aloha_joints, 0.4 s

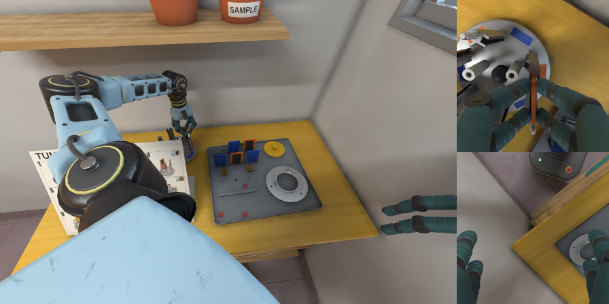R joints -46 147 64 111 -56 80 139, 402 -98 1161, 0 0 -100, -29 96 0, 112, tips 19 -66 131, 19 66 131, -19 66 131, -19 -66 131. L joints 97 96 -116 80 -87 71 -25, 337 620 928, -1 0 -100, 99 -14 0, 0, tips 19 9 130, 19 -8 131, -19 -8 130, -19 8 131. Torso joints 772. Base. Head 49 50. Camera 103 61 1468, 42 49 -77, 76 -65 0
[1.690, 1.679, -2.022, 1.398, -1.522, 1.245, -0.430, 0.00, 0.019, 0.009, 0.130, 0.019, -0.008, 0.131, -0.019, -0.008, 0.130, -0.019, 0.008, 0.131, -0.808, 2.558, 1.124, 1.930, -0.979, 1.396, 2.420, 1.00, 0.019, -0.066, 0.131, 0.019, 0.066, 0.131, -0.019, 0.066, 0.131, -0.019, -0.066, 0.131, 0.772, 0.000, 0.000, 0.000, 0.863, 0.871]

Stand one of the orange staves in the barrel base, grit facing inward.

[1.686, 1.679, -2.025, 1.398, -1.521, 1.235, -0.430, 0.02, 0.019, 0.011, 0.130, 0.019, -0.010, 0.131, -0.019, -0.011, 0.130, -0.019, 0.011, 0.131, -0.808, 2.558, 1.124, 1.929, -0.978, 1.397, 2.420, 1.00, 0.019, -0.066, 0.131, 0.019, 0.066, 0.131, -0.019, 0.066, 0.131, -0.019, -0.066, 0.131, 0.772, 0.000, 0.000, 0.000, 0.860, 0.870]
